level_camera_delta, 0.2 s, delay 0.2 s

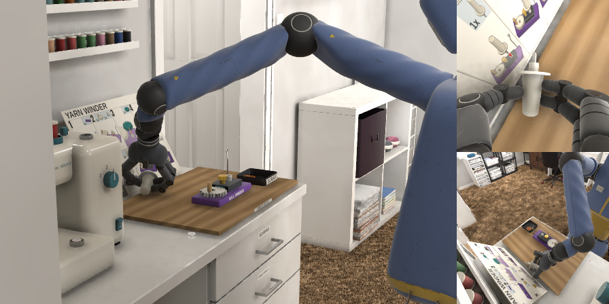R -234 606 2085, -8 86 51, 99 12 -3, 27, tips 0 -27 158, 15 23 160, -15 22 160. Camera 1426, 0 23 97, 100 0 0

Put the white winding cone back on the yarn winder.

R540460502491522539486t500511495i500489496m500492496
